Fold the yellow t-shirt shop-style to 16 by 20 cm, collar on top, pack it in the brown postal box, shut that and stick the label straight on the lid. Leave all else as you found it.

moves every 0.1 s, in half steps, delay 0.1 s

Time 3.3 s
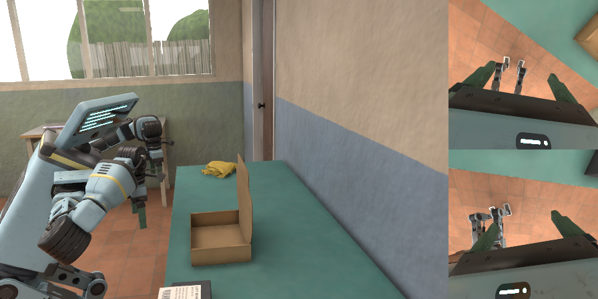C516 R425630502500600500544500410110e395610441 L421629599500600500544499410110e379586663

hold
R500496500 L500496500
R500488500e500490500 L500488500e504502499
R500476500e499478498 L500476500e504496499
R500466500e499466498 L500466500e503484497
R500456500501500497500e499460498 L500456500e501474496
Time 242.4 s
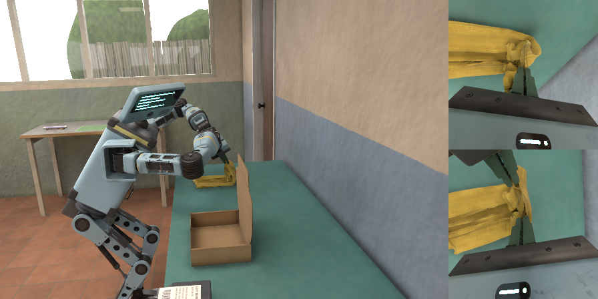C516 R491646692539584538588454512003e454615597 L488646711551584481585454526002e420580785

B446496501
B454497500
R503502501 B465498500
B479498500
hold
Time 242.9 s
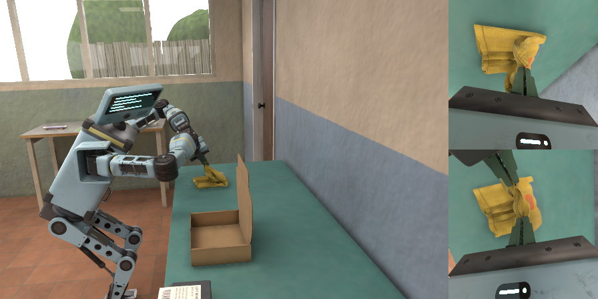C516 R468645687539584538588454512003e434615592 L465645706551584481585454526002e399580780

hold
hold
hold
hold
hold
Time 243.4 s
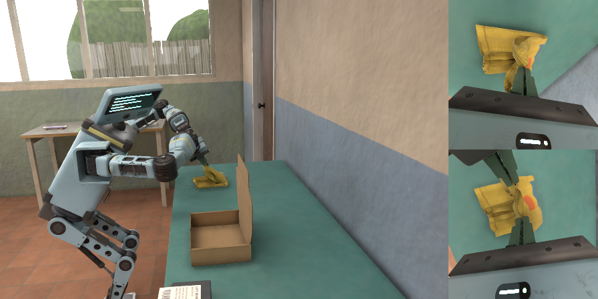C516 R469646687539584538588454512003e432615592 L466646706551584481585454526002e398580780

hold
hold
hold
R494502500501500497500 L493502498501500496500
R489506498502500493500 L486506496502500493500
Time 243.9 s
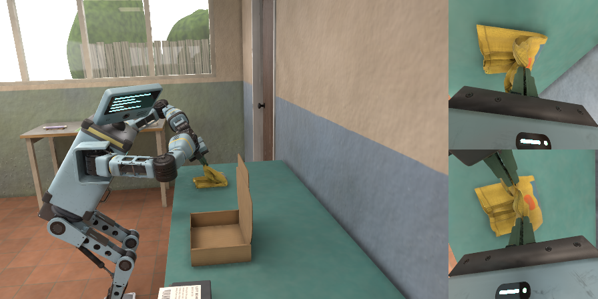C516 R468646687539584538588454512003e432615592 L466646706552584481585454526002e398580780

R482512496503502490500 L478512497503498490500e499508509
R477516495504502486500 L473516497504498486500e503522514
R475522496505502483500 L469522496503496484500
R473526497504504482500 L469526496504496482500
R473528497504504482500 L469528496504498482500
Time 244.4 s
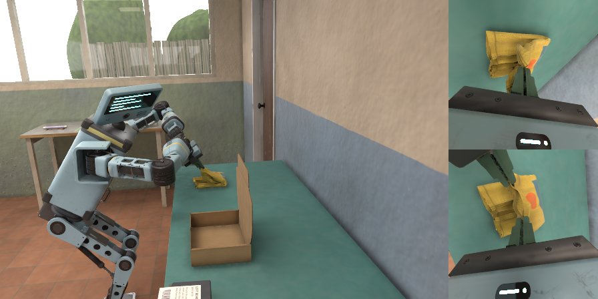C516 R463650686550577540582443508003e431618588 L459650705562577484578443527002e398583782

R475530496504504482500 L471530495504498482500
R479532495504502482500 L473532497503496480500
R480534497506502481500 L475534496503496480500
R480534498506504481500 L478534497504498482500
R480536498504504482500 L478534497504498482500
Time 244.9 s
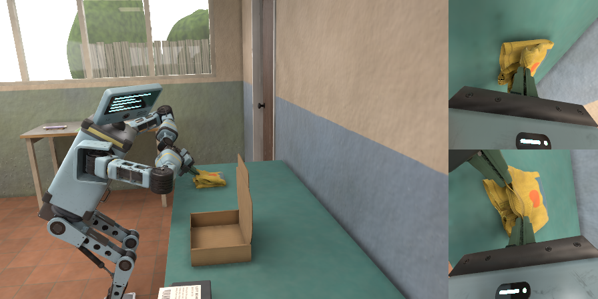C516 R456658685563565542571429503003e429626585 L451658704575565488565429526002e401589780

R484534497505502483500 L480534498502498482500e521532480
R487530498504502486500 L485530499503498484500
R491524499502502489500 L489524498502498489500
R494518500501502491500 L493518498501498491500
R496510499
